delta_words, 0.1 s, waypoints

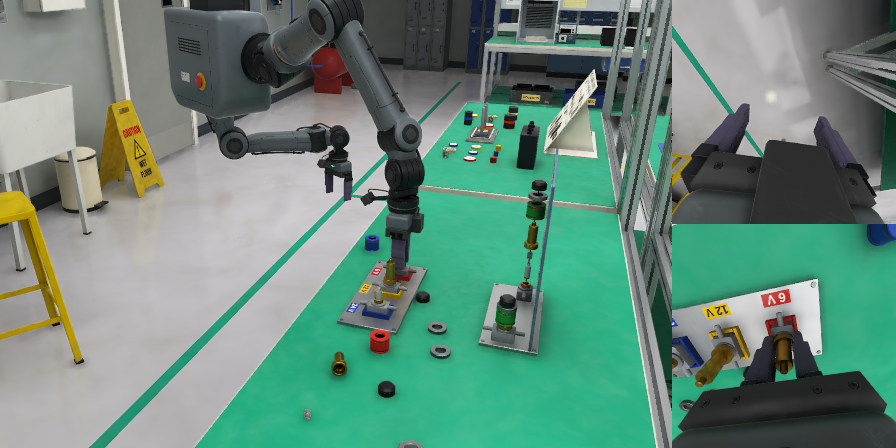R 148 620 1270, 0 100 0, 35 0 94, 27. L 11 763 2108, 0 100 0, 62 0 -78, 94. Base. Camera 1468, 0 39 92, 100 0 0

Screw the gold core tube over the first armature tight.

R up 1 tipaway 0 close 27 B500500500
